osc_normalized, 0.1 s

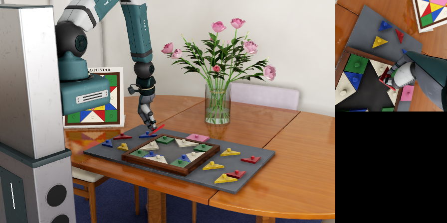R 463 60 813, 0 -56 -83, 29 80 -53, 4, tips 15 32 124, 16 58 125, 7 44 69. Base. Camera -628 -1034 1338, 70 65 -29, 68 -73 -1

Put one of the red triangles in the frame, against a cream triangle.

[0.060, -0.039, -0.022, 0.087, -0.099, -0.257, 1.00, 0.000, 0.000, 0.000, 0.000, 0.000, 0.000, 0.000, 0.000, 0.000, 0.000, 0.000, 0.000]
